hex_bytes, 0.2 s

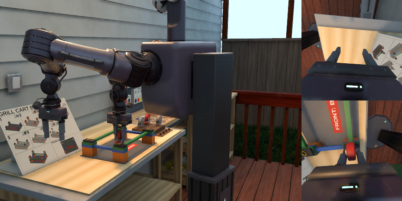R -147 440 1444, 1 100 0, 89 -1 -45, 29. L -393 369 1239, 0 100 0, -90 0 45, 70. Base. Camera 564, 0 18 98, 100 0 0

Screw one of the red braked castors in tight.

8008018008127F77E58788008008008008008005C0800800800
